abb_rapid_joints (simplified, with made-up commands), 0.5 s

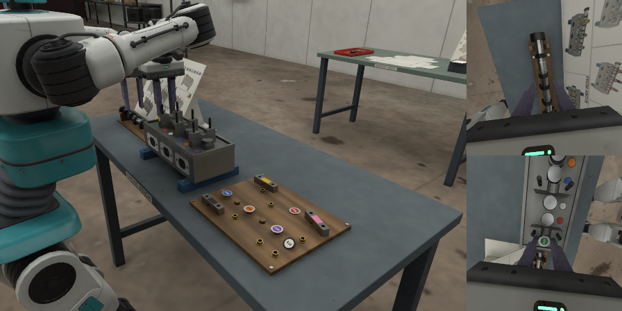R joints 102 -1 -101 76 -76 82 -7, 452 65 136, 0 0 -100, -99 15 0, 34. L joints 91 58 -97 91 -89 84 -65, 494 345 84, 0 0 -100, 99 -15 0, 45. Torso joints 358. Base. Camera -178 -865 504, 65 63 -43, 70 -71 1
T_ROB_R: MoveAbsJ [101.7,-0.9,-101.0,75.7,-75.8,82.4,-7.1], v10, fine, tool0;
T_ROB_R: g_MoveTo 34.2;
T_ROB_L: MoveAbsJ [91.3,57.6,-96.7,90.8,-89.3,84.2,-65.3], v10, fine, tool0;
T_ROB_L: g_MoveTo 45.5;
Set_torso [358.3];
Set_base [0.0,0.0,0.0];

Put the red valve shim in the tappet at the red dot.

T_ROB_R: MoveAbsJ [108.0,4.8,-96.2,78.8,-71.5,89.1,-8.7], v200, fine, tool0;
T_ROB_L: MoveAbsJ [91.3,57.5,-96.7,90.7,-89.3,84.3,-65.2], v10, fine, tool0;
